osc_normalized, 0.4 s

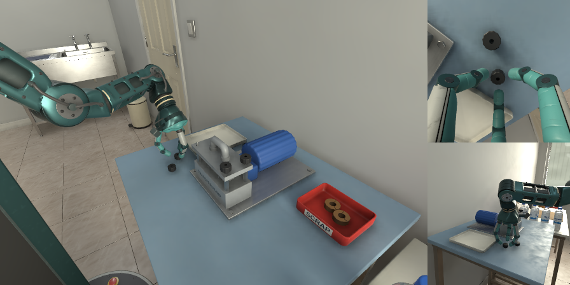R 239 414 34, 0 0 -100, -89 46 0, 37, tips 0 -27 152, 23 13 153, -23 13 152. Base. Camera 590 -107 435, -32 79 -52, 94 34 -6

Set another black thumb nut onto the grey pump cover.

[0.000, 0.000, -0.076, 0.000, 0.000, 0.000, 0.51, 0.000, 0.000, 0.000, 0.000, 0.000, 0.000, 0.000, 0.000, 0.000, 0.000, 0.000, 0.000]
